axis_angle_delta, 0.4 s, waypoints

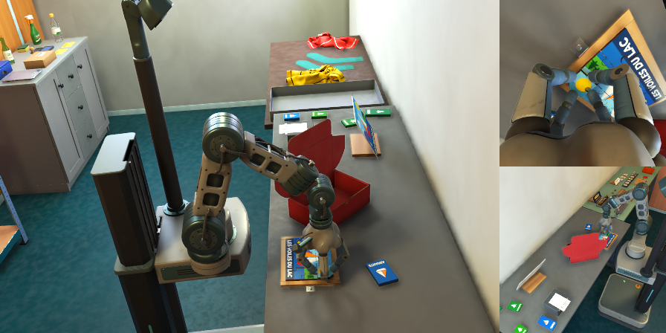R 374 -166 34, 0 0 -100, 9 100 0, 35, tips 0 -29 156, 27 0 156, 0 25 155, -27 0 156. Base. Camera 222 -1209 1022, -1 86 -52, 99 -5 -11

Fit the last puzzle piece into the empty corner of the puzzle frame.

position: 0.0 0.0 0.1; gripper: 4.4; thumb: 0.0 -0.4 0.1; index: 0.5 0.0 0.1; middle: 0.0 0.7 0.2; ring: -0.5 0.0 0.1
base: 0.0 0.0 0.0
